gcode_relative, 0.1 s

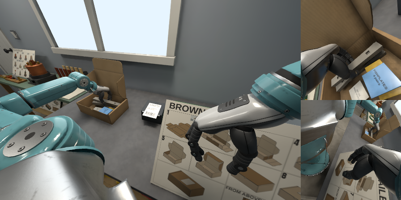R 337 62 1037, -7 -28 -96, -25 93 -26, 40, tips 15 20 125, 21 74 126, 4 75 125. L 290 670 855, 0 3 -100, -86 -52 -1, 32, tips 15 -23 124, 21 -70 125, 4 -70 126. Base. Head 51 35. Camera 180 69 1248, 51 64 -58, 78 -62 0

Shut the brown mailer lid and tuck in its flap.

T1 G91 G1 X0.0 Y0.0 Z0.0 A0.0 B0.0 C0.0 S39.7
T2 G91 G1 X0.0 Y-0.1 Z0.8 A0.0 B0.0 C0.0 S31.7
T2 M100 (thumb) -0.1 -1.0 0.0
